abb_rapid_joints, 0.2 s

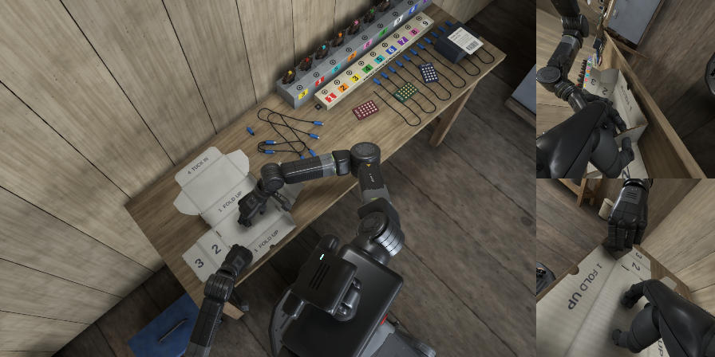R joints 46 49 -57 107 77 -59 -28, 420 -138 17, 1 0 -100, 30 95 0, 44, tips 15 17 124, 24 76 125, 6 77 125, -10 40 66, -21 39 59. L joints 48 39 -69 121 54 -54 -36, 375 13 36, 43 -9 -90, 18 98 -1, 0, tips 18 -36 106, 20 -50 106, 6 -46 69, -10 -40 61, -21 -39 55. Torso joints 284. Base. Camera 6 135 1484, 29 -26 -92, -81 -59 -9
T_ROB_R: MoveAbsJ [46.3,48.7,-57.5,106.7,77.1,-59.2,-28.0], vmax, fine, tool0;
T_ROB_R: g_MoveTo 44.4;
T_ROB_R: Set_thumb [15.0,16.7,124.1];
T_ROB_R: Set_index [23.8,75.8,125.2];
T_ROB_R: Set_middle [6.4,76.5,125.1];
T_ROB_R: Set_ring [-9.6,40.1,66.0];
T_ROB_R: Set_little [-21.2,39.4,59.3];
T_ROB_L: MoveAbsJ [48.2,38.7,-68.7,120.7,54.4,-53.8,-35.8], vmax, fine, tool0;
T_ROB_L: g_MoveTo 0.0;
T_ROB_L: Set_thumb [17.7,-35.8,106.2];
T_ROB_L: Set_index [19.9,-49.8,105.7];
T_ROB_L: Set_middle [6.2,-45.6,69.5];
T_ROB_L: Set_ring [-9.6,-40.0,60.6];
T_ROB_L: Set_little [-21.0,-39.3,54.6];
Set_torso [284.1];
Set_base [0.0,0.0,0.0];

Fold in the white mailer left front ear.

T_ROB_R: MoveAbsJ [45.2,48.6,-58.1,106.0,76.7,-58.4,-28.8], vmax, fine, tool0;
T_ROB_R: g_MoveTo 29.8;
T_ROB_R: Set_thumb [18.9,23.5,124.0];
T_ROB_R: Set_index [23.8,72.4,125.1];
T_ROB_R: Set_middle [6.4,76.9,125.3];
T_ROB_R: Set_ring [-9.7,40.2,66.1];
T_ROB_R: Set_little [-21.3,39.4,59.0];
T_ROB_L: MoveAbsJ [53.8,35.0,-68.1,112.4,69.1,-59.5,-38.5], vmax, fine, tool0;
T_ROB_L: Set_thumb [20.7,-58.0,91.7];
T_ROB_L: Set_index [23.1,-33.4,93.1];
T_ROB_L: Set_middle [6.2,-45.2,68.0];
T_ROB_L: Set_ring [-9.6,-40.2,59.3];
T_ROB_L: Set_little [-20.7,-39.4,53.4];
Set_base [0.1,0.0,0.0];
